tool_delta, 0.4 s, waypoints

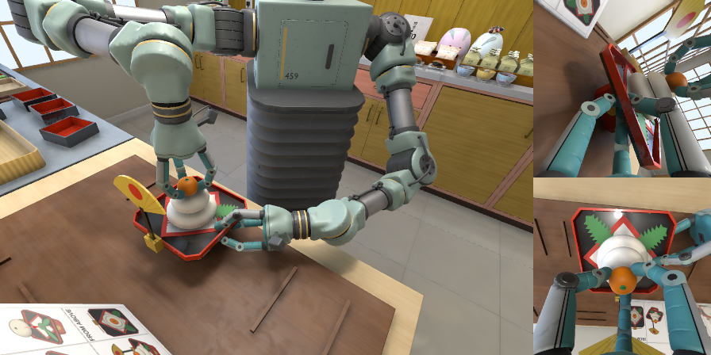R -142 352 398, 0 100 -1, 49 0 -87, 33, tips 0 -24 145, 25 8 145, -16 16 144. L -73 440 359, -99 12 -3, -12 -99 0, 0, tips 0 12 144, 5 -3 147, -5 -4 146. Base. Camera 515, 3 63 78, 100 -5 0

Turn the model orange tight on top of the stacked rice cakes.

R500500500500500501486t501530483i453490469m527468472 L500500500500500500539t500475482i464522462m533520466 B500501500
